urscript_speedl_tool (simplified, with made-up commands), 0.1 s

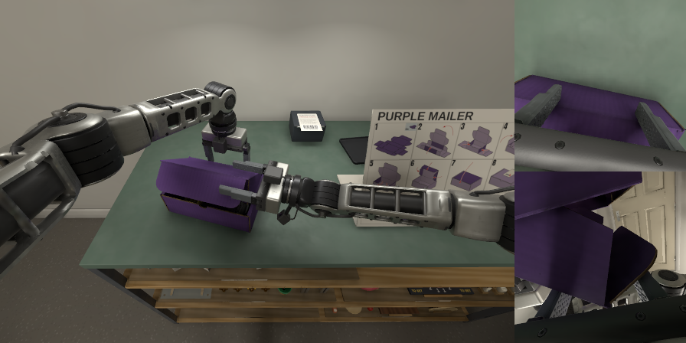R -58 353 325, -96 0 28, -28 -2 -96, 72. L -87 439 461, 0 100 0, 96 0 -28, 104. Base. Head 0 46. Camera 511, 0 72 70, 100 0 0

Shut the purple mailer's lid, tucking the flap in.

right: speedl(in_tool([0.020, 0.000, 0.003, -0.01, 0.02, -0.37]), a=5)
right: rq_move(99)
left: speedl(in_tool([0.000, 0.000, 0.000, 0.00, 0.00, 0.00]), a=5)
left: rq_move(14)
set_base([0.000, 0.000, 0.00])
set_head([0.00, 0.00])
